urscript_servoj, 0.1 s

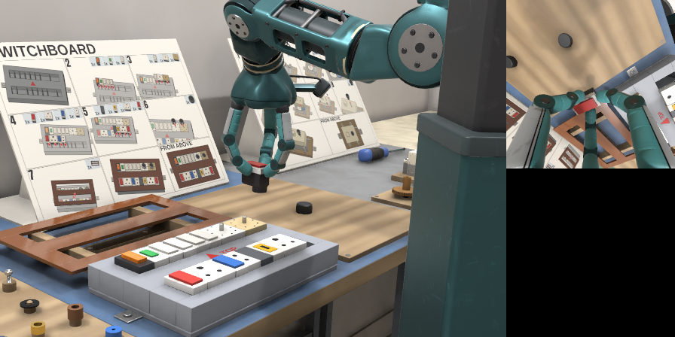R joints -47 3 101 -37 -88 -115, 360 202 93, 0 0 -100, -92 38 0, 22, tips 0 -20 152, 16 9 151, -18 10 152. Torso joints 808. Base. Camera -674 335 340, 97 -11 -23, -11 -99 4
servoj([-0.8207, 0.0477, 1.7639, -0.6503, -1.5325, -1.9989])
rq_move(216)
set_thumb([0.000, -0.020, 0.152])
set_index([0.016, 0.009, 0.151])
set_middle([-0.018, 0.010, 0.152])
set_torso([0.808])
set_base([0.000, 0.000, 0.0000])

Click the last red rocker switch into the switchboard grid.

servoj([-0.9140, -0.0610, 1.8906, -0.6724, -1.6064, -1.9410])
rq_move(242)
set_thumb([0.000, -0.008, 0.147])
set_index([0.005, 0.003, 0.146])
set_middle([-0.003, 0.001, 0.144])
set_base([0.000, 0.000, -0.0001])
